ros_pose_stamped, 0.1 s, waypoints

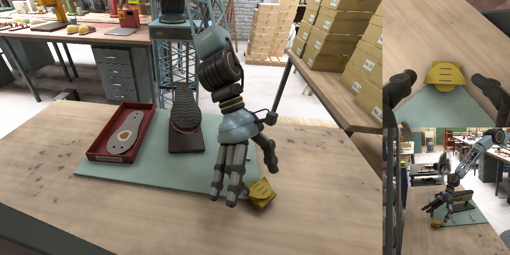R 993 360 73, 50 41 -76, 67 -74 4, 91, tips 0 -62 176, 30 121 160, 0 53 178, -30 121 160. Camera 1298 213 458, -78 -6 -62, -9 100 1
pose: {position: {x: 0.9929, y: 0.3597, z: 0.0729}, orientation: {x: -0.874, y: -0.342, z: -0.330, w: 0.106}}
gripper: {position: 0.0913}
thumb: {thumb_x: 0.0000, thumb_y: -0.0616, thumb_z: 0.1763}
index: {index_x: 0.0303, index_y: 0.1212, index_z: 0.1602}
middle: {middle_x: 0.0000, middle_y: 0.0530, middle_z: 0.1781}
ring: {ring_x: -0.0303, ring_y: 0.1214, ring_z: 0.1599}

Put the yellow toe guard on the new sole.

pose: {position: {x: 0.9929, y: 0.3585, z: 0.0711}, orientation: {x: -0.873, y: -0.341, z: -0.331, w: 0.108}}
gripper: {position: 0.0902}
thumb: {thumb_x: 0.0000, thumb_y: -0.0598, thumb_z: 0.1754}
index: {index_x: 0.0303, index_y: 0.1251, index_z: 0.1570}
middle: {middle_x: 0.0000, middle_y: 0.0530, middle_z: 0.1777}
ring: {ring_x: -0.0303, ring_y: 0.1239, ring_z: 0.1568}
